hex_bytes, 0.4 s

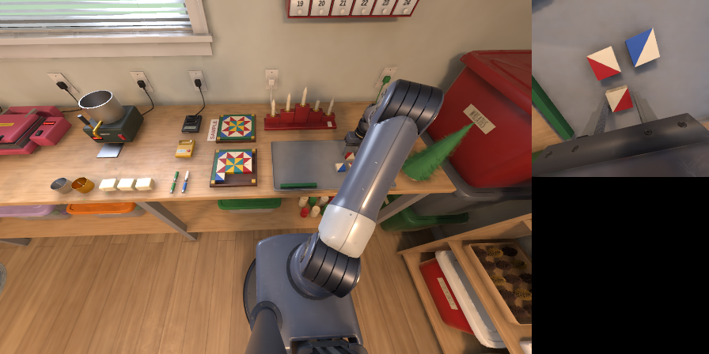R 407 654 553, 0 100 1, -100 0 4, 48. Base. Camera 687, 0 84 54, 100 0 0

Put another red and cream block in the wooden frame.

803809833800800800907800800800
